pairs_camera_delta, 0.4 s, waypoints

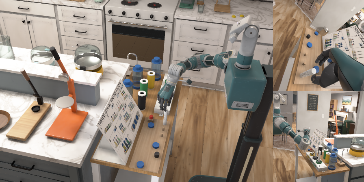R 178 93 1827, -2 80 60, -57 48 -67, 38, tips 15 20 125, 23 73 126, 7 73 125, -10 40 66, -21 39 59. Base. Camera 2185, 2 -80 -60

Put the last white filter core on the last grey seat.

position x=+0 y=+18 z=+15 grip=-14 thumb thumb_x=+0 thumb_y=+8 thumb_z=+0 index index_x=+0 index_y=-7 index_z=+0 middle middle_x=+0 middle_y=-6 middle_z=+0 ring ring_x=+0 ring_y=+0 ring_z=+0 little little_x=+0 little_y=+0 little_z=+0 | base forward=+0 left=+0 turn_left=+0.0
